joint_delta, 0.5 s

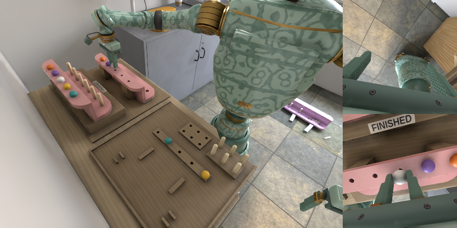R joints 133 122 -111 100 122 -132 49, 204 -644 150, 0 0 -100, -36 -93 0, 26. L joints 76 49 -75 95 114 -111 80, 498 278 111, 0 0 -100, 0 -100 0, 110. Torso joints 368. Base. Camera 797 -83 638, -63 -25 -74, -42 91 5

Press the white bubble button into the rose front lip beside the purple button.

R514508473496468526479490 B500500500
